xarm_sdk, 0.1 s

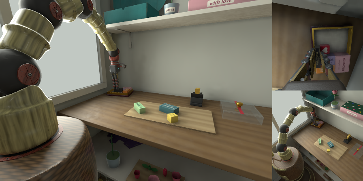R 745 -98 75, 1 -2 -100, 98 -19 1, 17. Base. Camera -268 -357 330, 96 10 -27, 9 -100 -2
arm.set_servo_cartesian([744.9, -97.8, 75.1, 179.4, 1.2, 78.8])
arm.set_gripper_position(110)
base.move(0.0, 0.0, 0.0)

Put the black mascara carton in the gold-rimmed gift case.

arm.set_servo_cartesian([745.0, -97.3, 67.4, 179.3, 1.2, 78.8])
arm.set_gripper_position(93)
base.move(0.1, 0.0, 0.0)
